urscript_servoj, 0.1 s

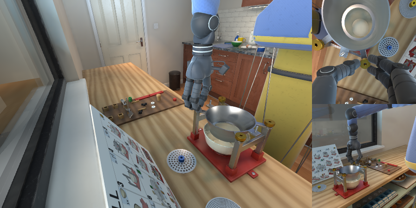R joints 91 29 -105 112 -76 -5 161, 657 -67 176, 0 1 -100, 98 21 0, 16, tips 0 -20 176, 15 18 177, -15 19 178. Torso joints 917. Base. Camera 1030 261 455, -44 -75 -49, -84 54 -6
servoj([1.5889, 0.4990, -1.8344, 1.9630, -1.3264, -0.0835, 2.8100])
rq_move(228)
set_thumb([0.000, -0.020, 0.176])
set_index([0.015, 0.018, 0.177])
set_middle([-0.015, 0.019, 0.178])
set_torso([0.917])
set_base([0.000, 0.000, 0.0000])

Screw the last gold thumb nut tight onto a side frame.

servoj([1.6413, 0.4810, -1.9040, 1.9690, -1.2728, -0.0644, 2.6536])
rq_move(222)
set_thumb([0.000, -0.023, 0.176])
set_index([0.015, 0.021, 0.177])
set_middle([-0.015, 0.020, 0.178])
set_base([0.000, 0.000, 0.0001])
